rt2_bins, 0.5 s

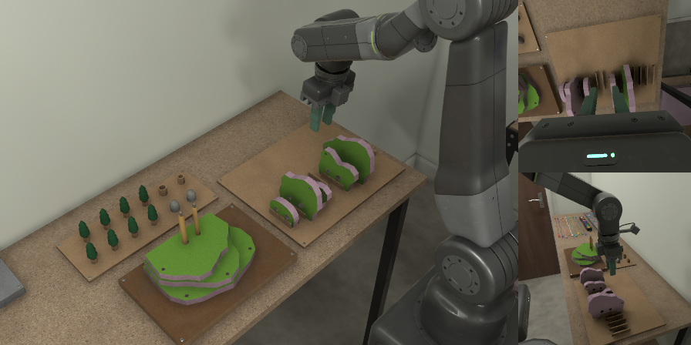R 510 -104 160, 9 3 -100, -4 -100 -4, 28. Base. Camera -143 697 972, 53 -50 -68, -69 -72 -1

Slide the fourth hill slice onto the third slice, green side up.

0 130 119 124 122 144 136 191 128 128 128
